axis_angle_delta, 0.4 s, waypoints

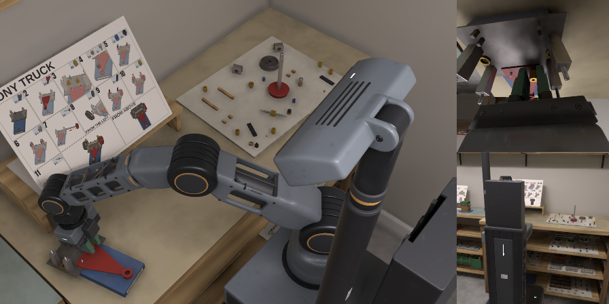R 501 325 49, -18 -7 -98, 33 -94 0, 16. Base. Camera -204 616 1186, 43 -49 -76, -75 -66 0

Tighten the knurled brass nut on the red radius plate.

position: -0.3 0.2 0.0; rotation: 0.00 0.00 1.00 10.8
base: 0.0 0.0 0.0
